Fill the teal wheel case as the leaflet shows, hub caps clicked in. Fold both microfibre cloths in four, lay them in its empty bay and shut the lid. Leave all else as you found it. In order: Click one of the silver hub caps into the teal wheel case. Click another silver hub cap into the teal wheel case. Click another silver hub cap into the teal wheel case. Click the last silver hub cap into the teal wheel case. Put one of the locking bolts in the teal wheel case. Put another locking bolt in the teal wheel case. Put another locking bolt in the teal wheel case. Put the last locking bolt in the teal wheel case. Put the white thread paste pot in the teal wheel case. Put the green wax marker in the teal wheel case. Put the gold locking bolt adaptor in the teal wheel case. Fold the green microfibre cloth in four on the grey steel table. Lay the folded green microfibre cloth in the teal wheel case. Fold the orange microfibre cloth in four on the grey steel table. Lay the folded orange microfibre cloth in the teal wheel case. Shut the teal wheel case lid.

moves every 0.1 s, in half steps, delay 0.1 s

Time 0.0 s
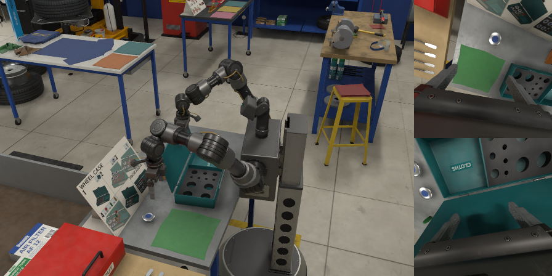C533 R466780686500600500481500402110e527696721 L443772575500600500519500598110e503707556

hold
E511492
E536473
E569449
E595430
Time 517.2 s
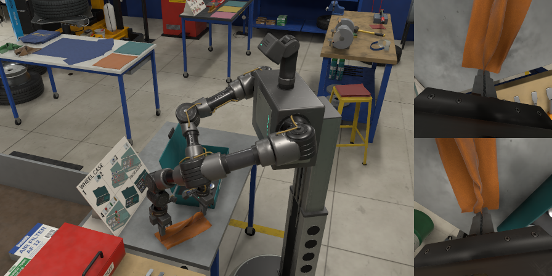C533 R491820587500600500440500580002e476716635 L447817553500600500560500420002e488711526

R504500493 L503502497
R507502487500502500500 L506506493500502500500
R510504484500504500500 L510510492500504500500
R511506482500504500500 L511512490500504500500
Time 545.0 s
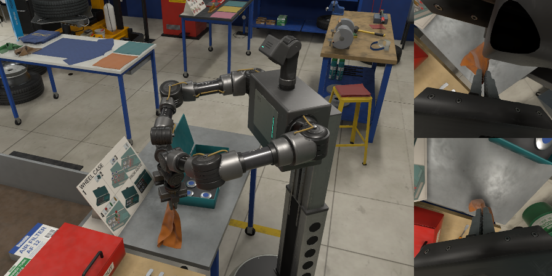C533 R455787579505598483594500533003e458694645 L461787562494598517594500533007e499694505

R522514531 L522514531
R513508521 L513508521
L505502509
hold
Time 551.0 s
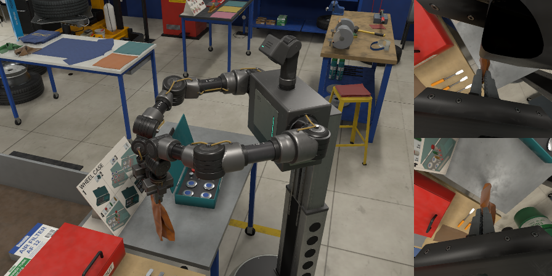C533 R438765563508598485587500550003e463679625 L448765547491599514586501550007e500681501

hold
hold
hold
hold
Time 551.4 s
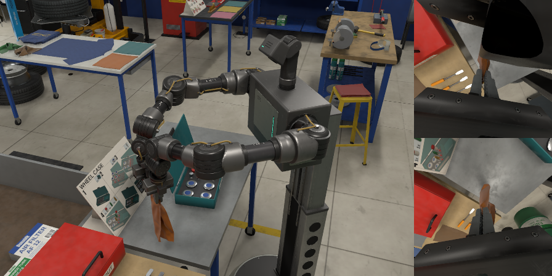C533 R438765563508598485587500550003e463679625 L448765547491599514586501550007e500681501

hold
hold
hold
hold
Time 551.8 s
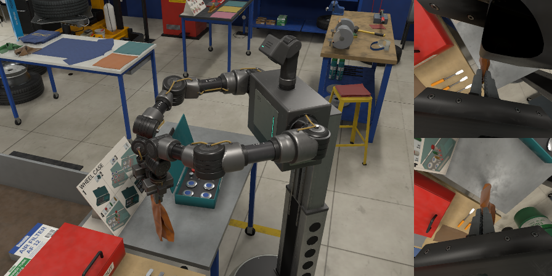C533 R438765563508598485587500550003e463679625 L448765547491599514586501550007e500681501

hold
hold
hold
hold
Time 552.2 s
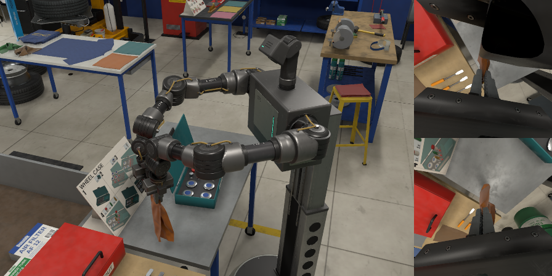C533 R438765563508598485587500550003e463679625 L448765547491599514586501550007e500681501

hold
hold
hold
hold
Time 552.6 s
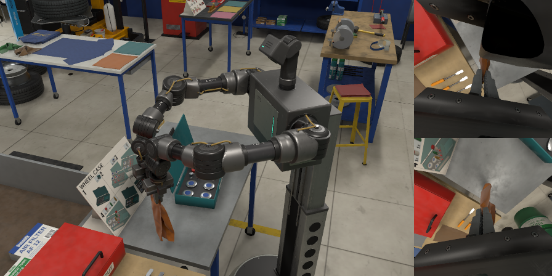C533 R438765563508598485587500550003e463679625 L448765547491599514586501550007e500681501

hold
hold
hold
hold
hold
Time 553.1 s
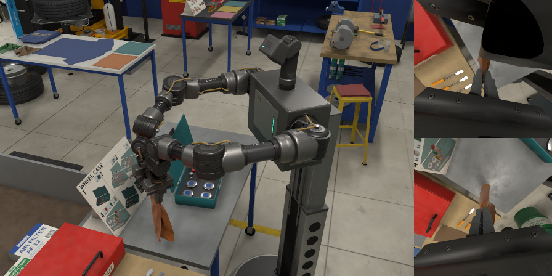C533 R438765563508598485587500550003e463679625 L448765547491599514586501550007e500681501

hold
hold
hold
hold
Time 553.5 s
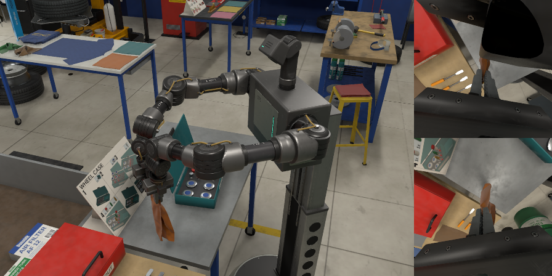C533 R438765563508598485587500550003e463679625 L448765547491599514586501550007e500681501

R498504499501502498500 L496504498500504500500
R496510498501504498500 L493510495500506500500
R495516496500506500500 L490516493501508498500e495500507
R492518494500508500500 L486518492501508498500
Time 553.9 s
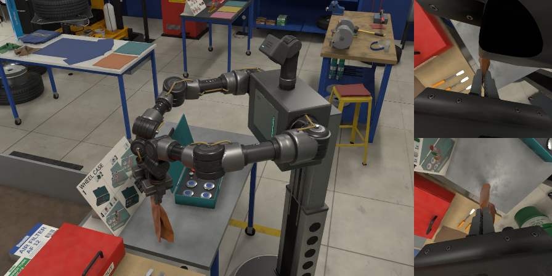C533 R438766563509598485588500548003e463680624 L447766547491599515588500548007e500681502

R492520494500510500500 L484518491500510500500
R493518497500510500500 L486518492500510500500
R495514496502508501500 L490514492500508500500
R498510499502506501500 L497512497
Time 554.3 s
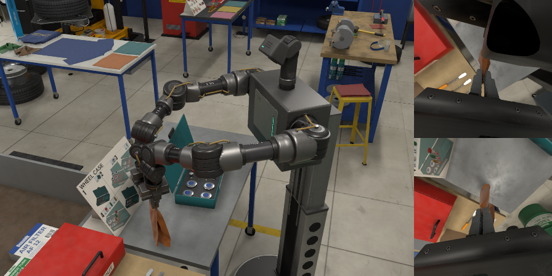C533 R436770562508598484591499542003e464683622 L444770545493599516591499542007e499682504

R517512507 L515512506
R535512515 L533512514500502500500
R543512521e481500544 L544512519
R545512521498500499500 L547512522
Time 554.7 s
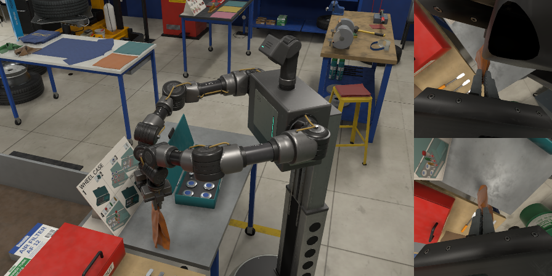C533 R440773563507599485591500541003e463685625 L447772546494599516592500540007e500684503

R545512521 L545514521
R546512519 L544512519
R543514521 L545516517
R543516521 L544516519e505506489
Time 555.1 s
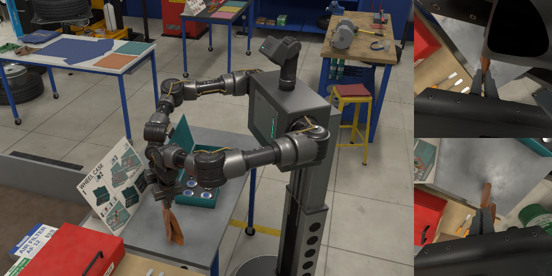C533 R450775568507598484591500541003e460686633 L457775551493599516592500540007e501687498

R546518519 L545520521
R548524520 L545522521
R545526521 L546526519
R543526521 L544526519
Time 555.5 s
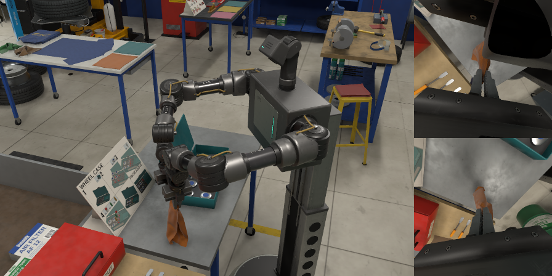C533 R459780572507598484591500541003e459689639 L466780555493599516592500540007e502689496

R546528519 L546528519
R545526521 L545526521
R545526521 L545526521
R542524520 L542524520
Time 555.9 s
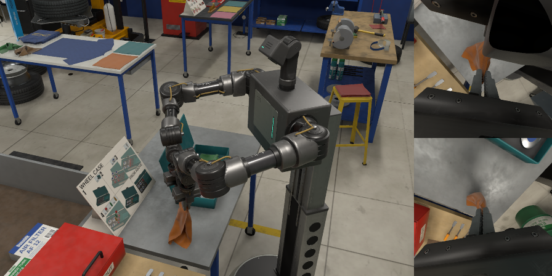C533 R468785576507598484591500541003e458694643 L476785559493599516592500540007e503694496

R528516512 L528516512
hold
hold
hold
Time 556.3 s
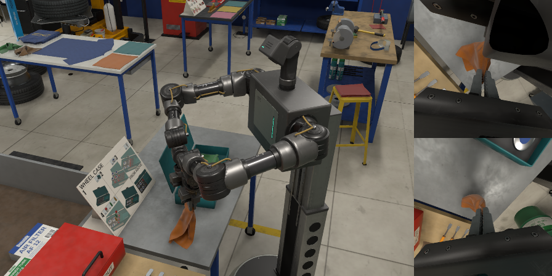C533 R473788578508598484591500541003e458697644 L480788561493599516592500540007e503698496

L500500500
hold
R502500501 L504502502
R509508504e500498500 L509508504500498500500
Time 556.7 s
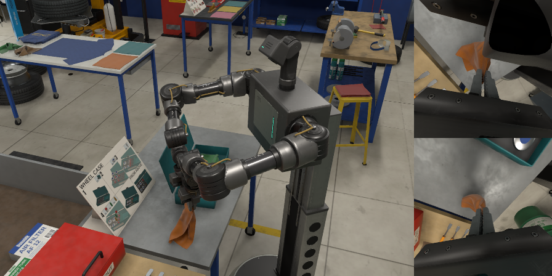C533 R473788578508598484591499541003e458697644 L480788561494599516592500540007e503698496

R517516507500498500500 L517516507
R524524510500496500500 L528524512502496501500
R529530512500496500500 L533530514501496503500
R533532514500496500500 L535532515499496502500
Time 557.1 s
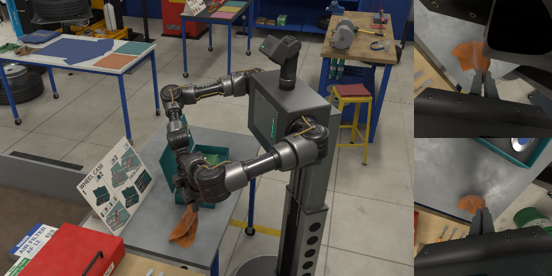C533 R477792579508598485591499542003e459698644 L484792563493598516591500542007e503701497

R533532514500496500500 L536532517500496500500
R532532516500496500500 L536532517500494500500e501526513
R533534514500496500500 L536534517500494500500e501526513
R531534513499496502500 L534534517500496500500
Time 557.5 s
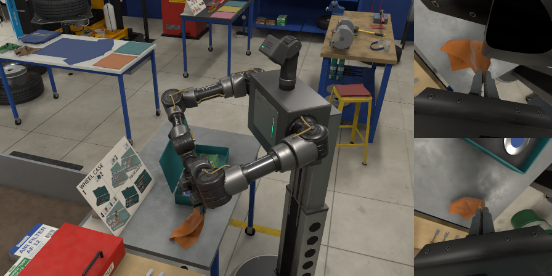C533 R483799582508598485589500545003e460704645 L492799566492598516589500545007e504707499

R533534514499496502500 L535536515500496500500
R532534516500496500500 L533534514
R531536515 L532534516500498500500
R529536514500498500500 L532536518500498500500
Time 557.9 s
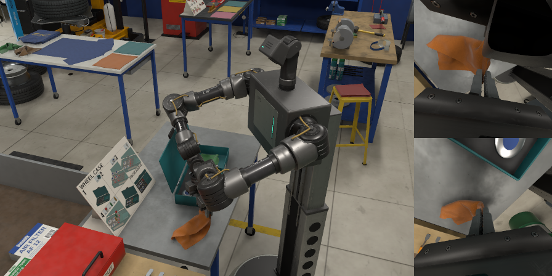C533 R490806585508599485588500547003e461711646 L498806569491598515588500548007e505714501

R529536514500496500500 L532538518500498500500
R531538515 L531538515500498500500
R528538516500498500500 L529538514500496500500
R528538516 L529538514
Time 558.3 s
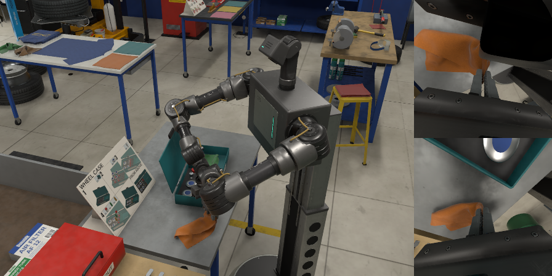C533 R495813588509599485587500549003e463718647 L504813572491598515587500549007e507721505

R527538514500498500500e511528505 L528538516
R523538512e512526503 L524538515
R521536513e511526505 L519536510
R513528510e508522506 L515528506
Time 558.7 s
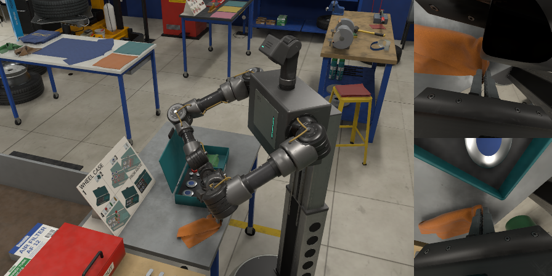C533 R501822591509599485587500550003e466724648 L510822576491598515587500550007e509729508

R510520507e507516503 L508518506
L505510504
R502502501
hold
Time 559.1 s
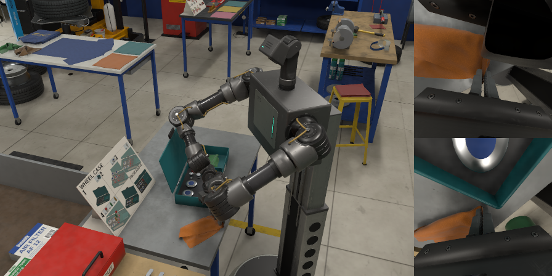C533 R503825592509599485587500550003e467727649 L512826577491598515587500550007e511732509

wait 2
R504500502 L504500502500498500500
R509500504500498500500 L509500504
R515500506 L516498509500498500500e498502510
R518500508499496502500 L521498511500498500500e497502512
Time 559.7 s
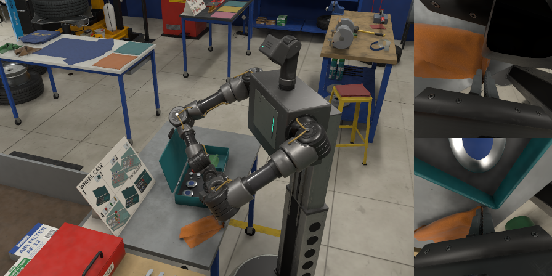C533 R504825593509599485586500551003e467728649 L513826577491598515586500551007e511733509

R522500509 L522500509500496500500
R520502509500496500500 L522500509
R517502507 L517500507500498500500
R509500504 L511500505500498500500
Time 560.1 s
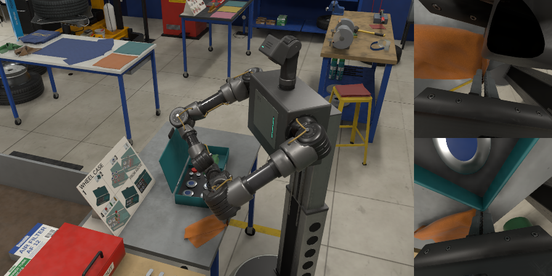C533 R508826594509599485585500552003e468729649 L518825579491598515585500553007e511734511

R505500504500498500500
hold
R500500500
hold
hold
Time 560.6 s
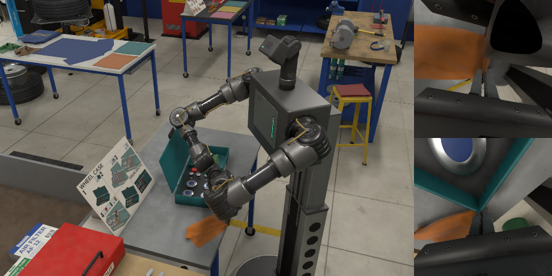C533 R509826595509599486585500553003e468729649 L518826580491598515585500553007e511735512

hold
R502500501500500500510 L502500501500500500504
R506500502500500500511 L505502504500500500509
R507502505 L507502505
R505502504500500500516 L507502503500500500511
R505502504 L506500502
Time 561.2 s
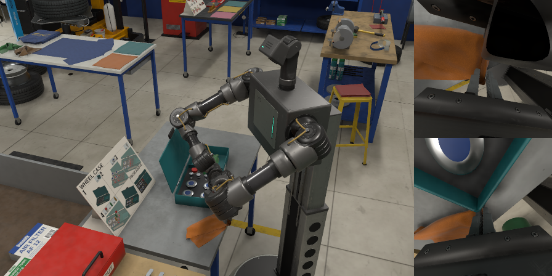C533 R510826595509599486585500553003e468730649 L519826580491598515585500553016e512735513

R507502503498500499521 L505500504500500500505
R507502503 L505502504
R506500502500500500506 L507502505500500500504
R505500504 L506502502
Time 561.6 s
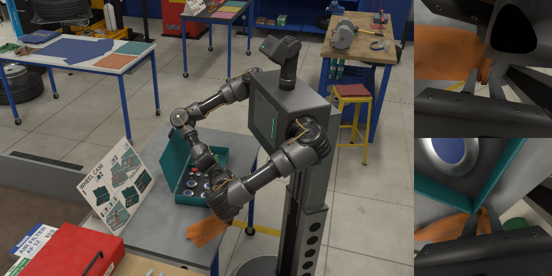C533 R511826596509598485585500553024e469731651 L520826581491598515585500553026e512736513

R506500502 L506500502
R504502502
R502500501
R500494500 L500494500
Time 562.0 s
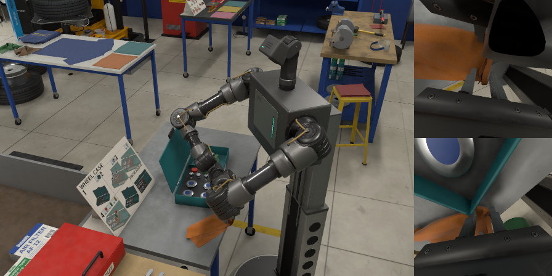C533 R512826597509598485585500553030e469731650 L521826581491598515585500553030e512736514

R500484500 L502486501
R502474501 L502474501
R503464503 L504464502
R503454503e485466489 L504452502
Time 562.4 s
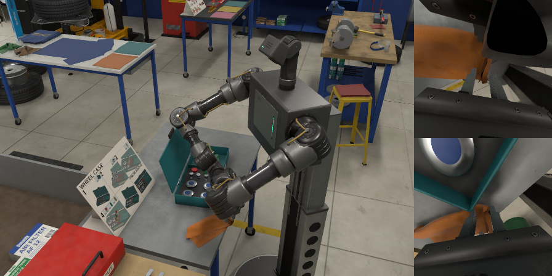C533 R512824597509598485585500553030e468729650 L521823582491598515585500553030e511735514

R504450502 L504450502
R504466502 L503466503
L502488501
R502498501
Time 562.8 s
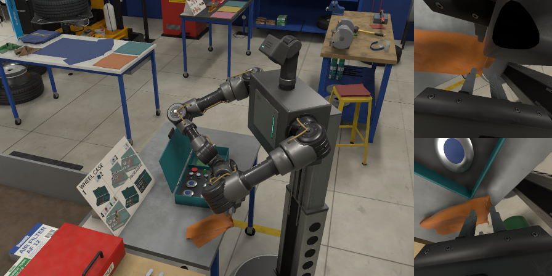C533 R513815597509598485585500553030e465723649 L522814582490598515585500553030e508730516

hold
hold
hold
hold
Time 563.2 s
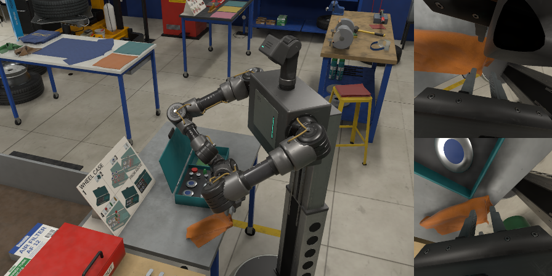C533 R513814597509598485585500553030e465723648 L522814582491598515585500553030e508730516

hold
R492492494500498500500 L490496492497508501503
R481486490 L480494481496516500509e490476487
R470478483500496500500 L468490467494524500500e489466476
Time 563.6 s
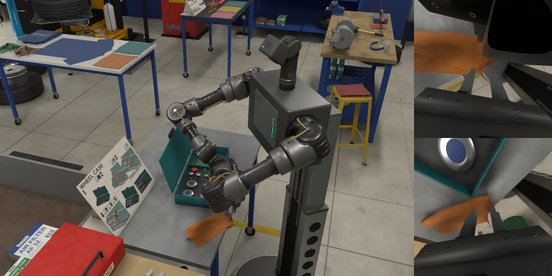C533 R512813597509598485584500554030e465723648 L521814581491599514587501550039e507729516

R463474480500494500503 L461488458494530500505e490462467
R459470478500492500500 L456486455494532500500
R459472478500494500500 L456488455491532501506
R458474480500494500500 L454490459491532501500
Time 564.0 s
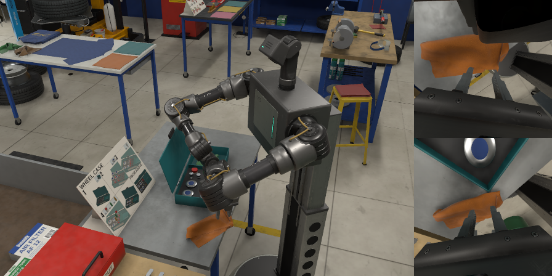C533 R504808593510598486582500557033e463716648 L513812572494599511595502531050e505722510

R456478481500494500500 L455494462491532501506
R455482483500492500500 L457498469494532500500
R452486484500492500500 L462500473496534498506
R450492485500492500500 L462504477496534500500
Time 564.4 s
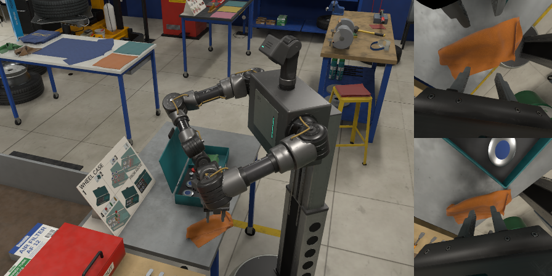C533 R495804589511598486579500561033e461710647 L504811565496600507600504508062e504716506

R448496485500494500500e495480496 L463506480496534500506
R450498485500494500500 L463508484496534500500
R449500487500494500500 L461508484496534498506
R447500486500492500500 L461508484496532498500e492482510
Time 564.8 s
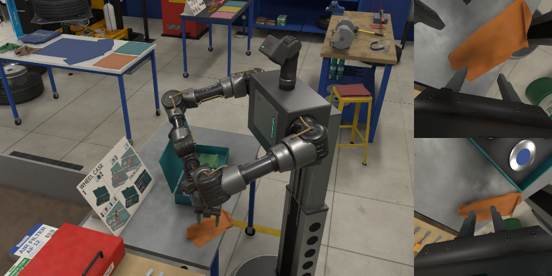C533 R484803586512598487576500565033e460706647 L496812561498600505598503482074e503713505

R447500486500492500503 L462508482496532500507
R447500486499494502500 L462508482496534500500
R447500486499494502500 L463510484496534500505
R449498487500494500500 L463508484496532498500
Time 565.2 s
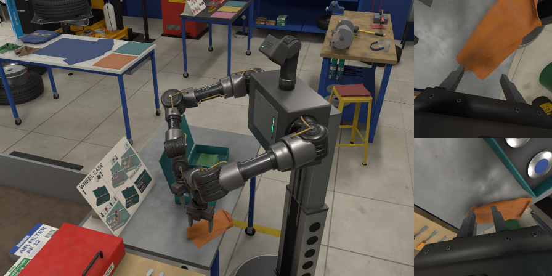C533 R474803583512598487573500568036e460705645 L489814558499600502593502462081e502710507

R455498489500494500500 L469508487498528499500
R464500492500496500500 L474506489497522501500
R474500494499496502500 L482504492497516501500
R488500497
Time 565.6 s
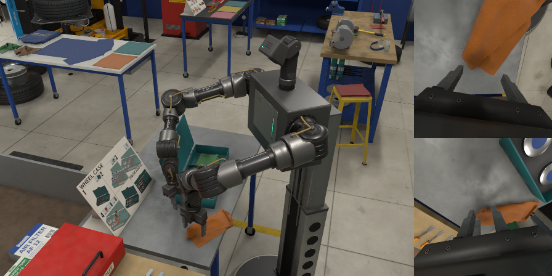C533 R464803581513598488570500572036e460703642 L482815555500600500582500443086e501708510

L498500499500502500503
L500500500
hold
hold
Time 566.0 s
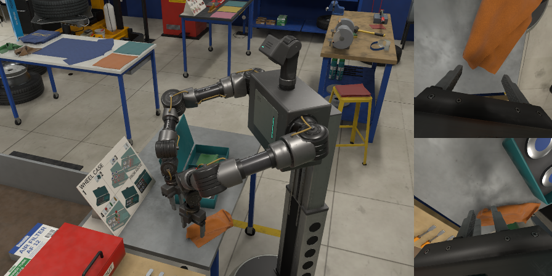C533 R463803581512598488569501572036e460703642 L481816555500600500581500441089e500708511

hold
hold
L504506500500502500494
L506512500500502500483
L509518499500504500500
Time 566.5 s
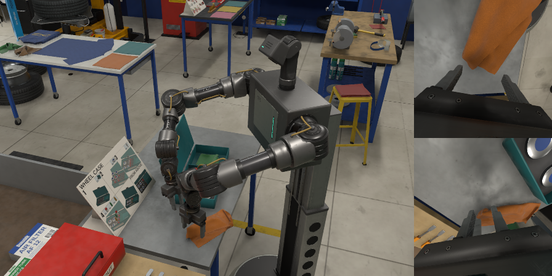C533 R463803581512598488569501572036e460703642 L481816554500600500580500440082e500708511

L511522500500506500491
L511526500500506500500
L509528499500504500500
L505528498e510528498
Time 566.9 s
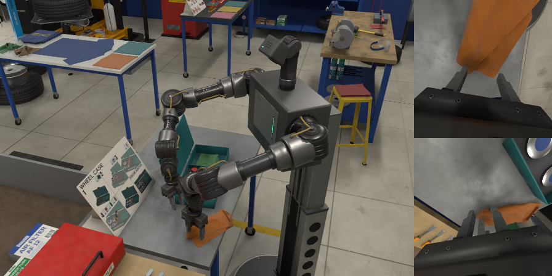C533 R463803581512598488569501572036e460703642 L483821554500600500578500438066e501712511

L503526499e512532497
L500522500
L500514500
R500500500 L502508501
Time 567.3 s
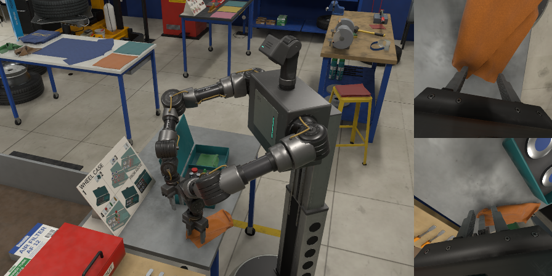C533 R463803581512598488569501572036e460703642 L484826554500600500578500437066e503717511

hold
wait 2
L500500500
L500504500502502501500
L500506500
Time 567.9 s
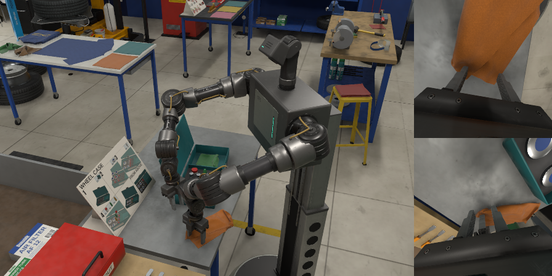C533 R463803581512598488569501572036e460703642 L484827554500600500578500437066e503718512

L500508500
L500506500
L500506500
L500508500
